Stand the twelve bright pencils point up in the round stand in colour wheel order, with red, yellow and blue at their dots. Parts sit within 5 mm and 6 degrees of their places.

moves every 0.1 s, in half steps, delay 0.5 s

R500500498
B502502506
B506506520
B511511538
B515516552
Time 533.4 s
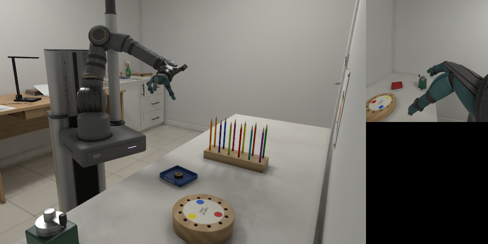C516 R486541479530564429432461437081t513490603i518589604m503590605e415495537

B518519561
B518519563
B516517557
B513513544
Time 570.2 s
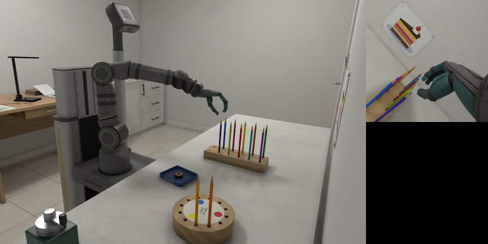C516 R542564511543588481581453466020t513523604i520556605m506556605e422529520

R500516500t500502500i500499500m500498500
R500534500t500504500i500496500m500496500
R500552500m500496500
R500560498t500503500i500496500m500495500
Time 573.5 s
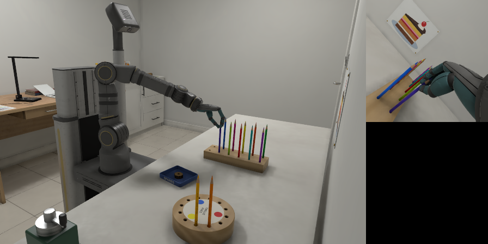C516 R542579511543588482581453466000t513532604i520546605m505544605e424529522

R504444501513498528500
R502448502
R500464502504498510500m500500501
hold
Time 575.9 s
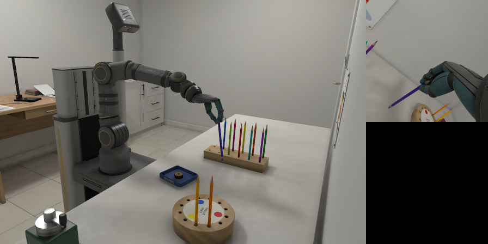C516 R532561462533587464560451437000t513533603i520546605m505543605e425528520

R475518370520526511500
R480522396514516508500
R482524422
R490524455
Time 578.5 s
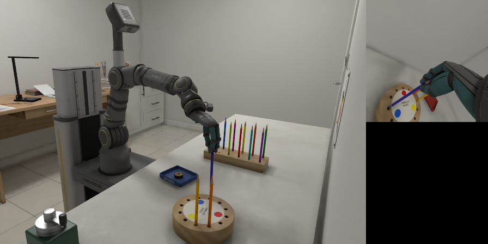C516 R523569419512595470539468414000t513533603i520546605m505543605e443531504

R504542497
R504542497
R502530498
hold
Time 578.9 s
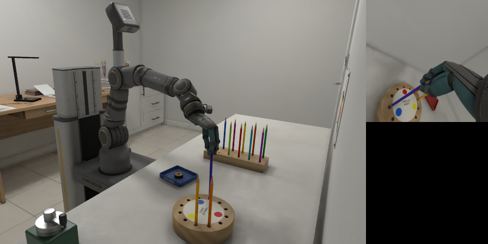C516 R523571419512595470539468414000t513533603i520546605m505543605e443531504

R500506500
hold
hold
hold
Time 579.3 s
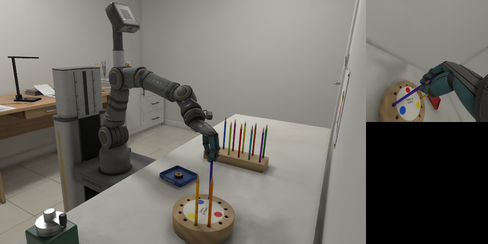C516 R523577419512595470539468414000t513533603i520546605m505543605e444531503

R501500496t500502500i500498500
R501500494t500499500i500501500m501503500
R503498491t500494501i500505500m501509501
Rt500490501i501508500m500512501
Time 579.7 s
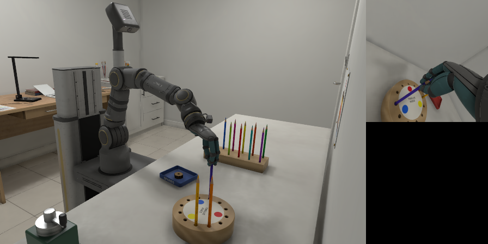C516 R524579419512595470539468414000t513533603i520546605m505543605e445531503

R501494494i500507500m500511501
R501486496m500506500
R500470500i499502500
R499450506
R504430524500498498500
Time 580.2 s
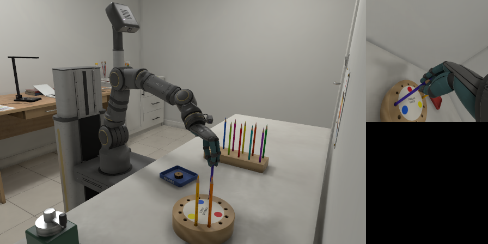C516 R524579418512595471539468414010t513528604i521551605m505550605e445532503

R512416547497494496500
R524420581493488493500
R533432608486480490500
R539452627482472489500
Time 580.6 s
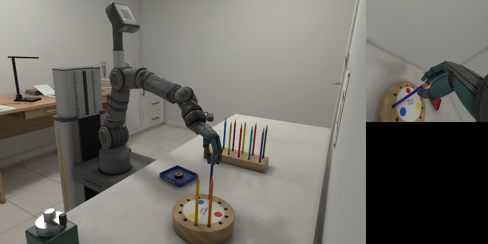C516 R524575418512595470539468414020t513523605i520556605m505556605e445532503

R542466637481466487500
R543478641483462487500
R543484643488458488500
R543490643490456490500
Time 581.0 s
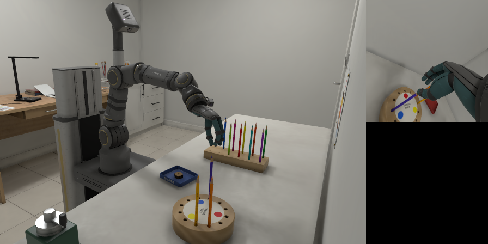C516 R527563428517593468542464417020t513523605i520556605m505556605e440530508

R543494643492456491500
R545498642495456495500
R545502640497458496500
R545506640500460502500
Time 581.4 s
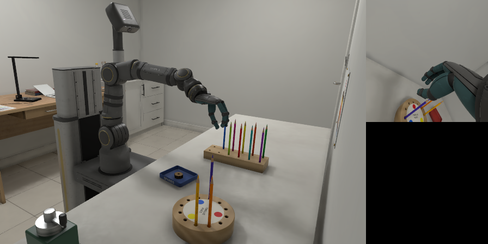C516 R534558450530588464554453431020t513523605i520556605m505556605e432528516

R547510640503462504500
R546516636503468508500
R543522627503476506500
R534530602503484504500
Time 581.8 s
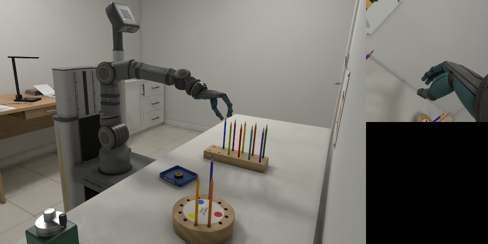C516 R542557476542585470569448449020t513523605i520556605m505556605e427528520

R525532571
R513532538
R507526517
R501518506
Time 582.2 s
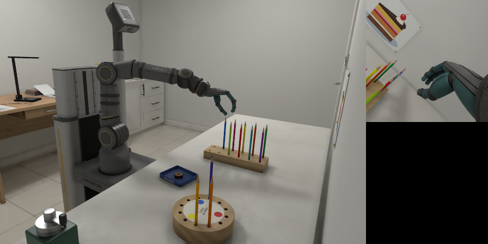C516 R548559495544587477577451460020t513523605i520556605m505556605e428528519

R500512500
hold
hold
hold
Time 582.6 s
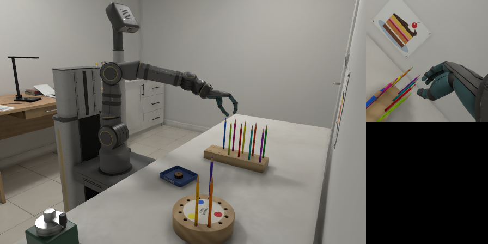C516 R551564505544587479579451462020t513523605i520556605m505556605e431528519

hold
hold
hold
hold
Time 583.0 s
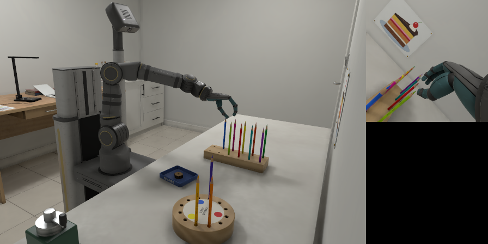C516 R551566505544587480579451462020t513523605i520556605m505556605e431528519

hold
R501516496t500506500i500495500m500495500
R503532495
R505552495500500502500t500506500i500494500m500495500
R503560495t500505500i500494500m500495500
R502558498t500502499i500498499m500498499
R500548498t500503499i500499499m500498499
R500532498t500501500i500499500m500499500
Rt500501500m500499500
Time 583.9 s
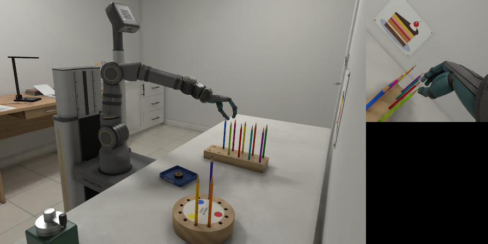C516 R552569505544587480579451462010t513529605i520551606m505551605e432528519

Ri500498500
hold
Rt500501500
hold
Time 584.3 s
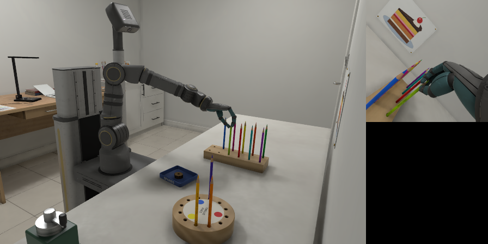C516 R552578505544588480579452462004t513532604i520548605m505549605e434528518

Rt500503499i499498499m500498499
Rt500505498i499497499
hold
Rm500498499
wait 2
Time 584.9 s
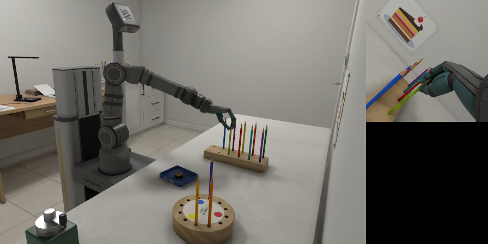C516 R552578505544588480579452462003t513532604i520547605m505548605e434528518

R501486496506500509500
R503472493510500521500
R505454493516500532500t500503499
R506444497518500535500
R504442501515498530500m500499500
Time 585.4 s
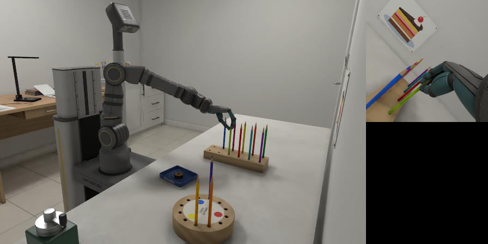C516 R552578505544588480579452462001t513533604i520547605m505548605e434528518

R503448504510496521500t500502500
R500464502
R500480500503498504500i500499500
Rt501503499
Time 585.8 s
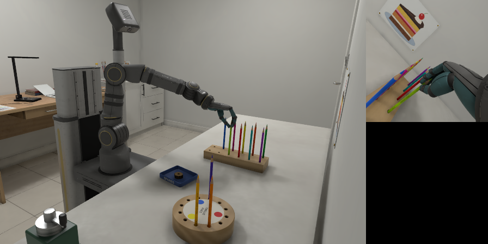C516 R552573504531594485584465458001t513533604i520546605m505548604e436529517

Ri500498500m500498500
hold
Ri499497499m500498499
hold
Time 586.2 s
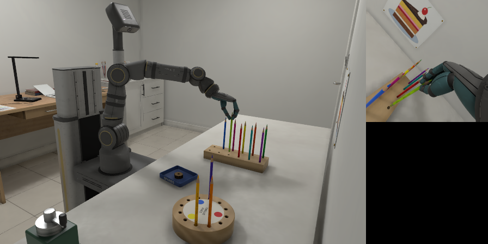C516 R552567504523597489587475459001t512533604i520546605m505548605e439529516

R494498489t500503499
R488494478
R476490454497504496500
R465484429496510490500
